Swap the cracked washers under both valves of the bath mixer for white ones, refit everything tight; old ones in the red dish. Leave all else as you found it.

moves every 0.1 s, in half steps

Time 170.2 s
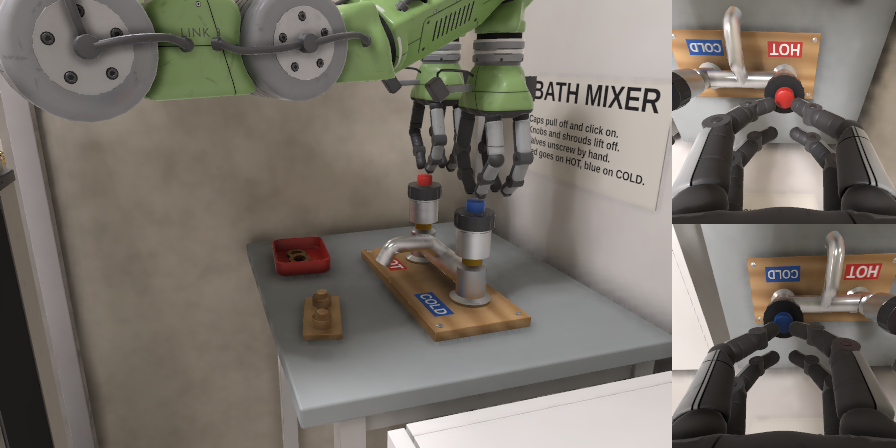C518 R548541418500600500475500597008t518489647i518513647m482512647r482487647e485503377 L538541457500600500475500597014t519514646i518484646m482486646r482514646e463504451

Rt500505500i500495500m500494500r500505500 Lt500496500i500503500m500504500r500496500
Rt500505500i500495500m500494500r500505500 Lt500496500i500503500m500504500r500496500
Rt500505500i500495500m500495500r500505500 Lt500496500i500503500m500504500r500495500
Rt500501499i500499499m500498499r500502499 Lt500496500i500503500m500504500r500495500
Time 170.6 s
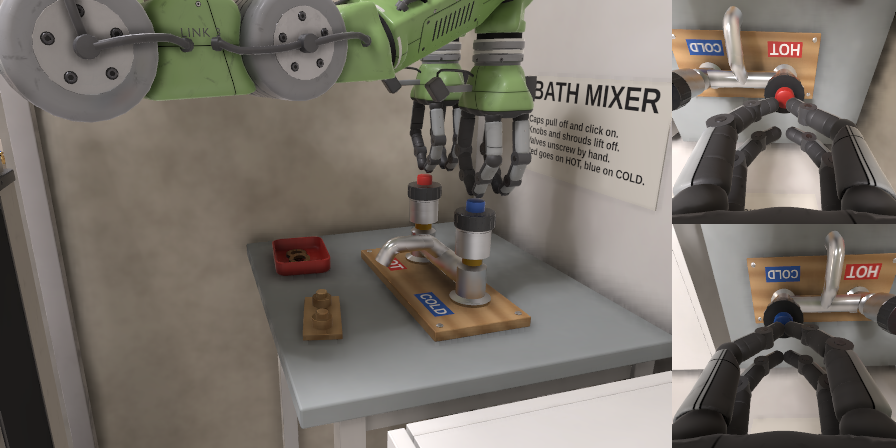C518 R548541418500600500475500597000t518494647i518508647m482506647r482492647e485503377 L538541457500600500475500597006t519509646i518487646m482490646r482509646e463504451

Rt500510495i500485493m500485492r500515493 Lt500496500i500503500m500505500r500495500
Rt500523487i500468480m500468479r500532480 Lt500496500i500503500m500505500r500495500
Rt500526484i500463475m500463474r500537475 Li500503501
R500510500t500519489i500472483m500472482r500527483 L500510498i500503501
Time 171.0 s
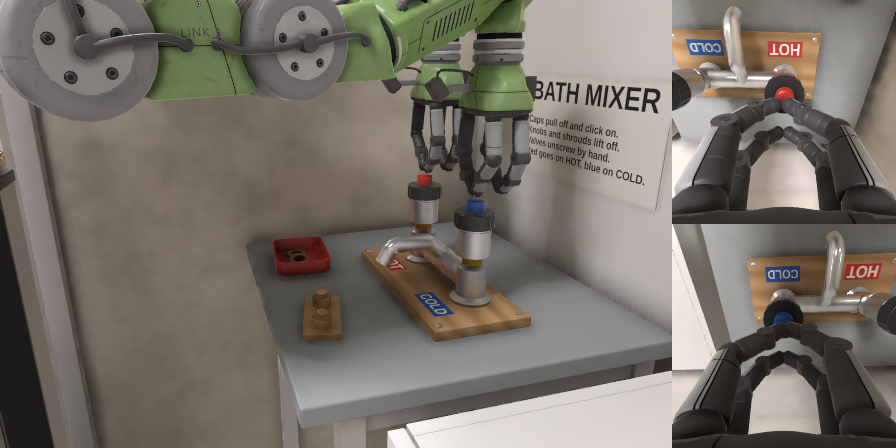C518 R548541418500600500475500597000t518497646i518506646m482504646r482494646e485503377 L538541457500600500475500597000t519505646i518490647m482493647r482507647e463504451

R500522500t500511494i500482490m500482490r500518490 L500522498i500504500
R500530500t500504497i500492496m500492496r500508496 L500532500t500499500i500506500
R500534500t500500499i500498499m500498498r500502498 L500536500t500491496i500513494m500515493r500485493
R502538500t500513492i500479488m500479487r500521487 L500540500t500478487i500531480m500533478r500467478
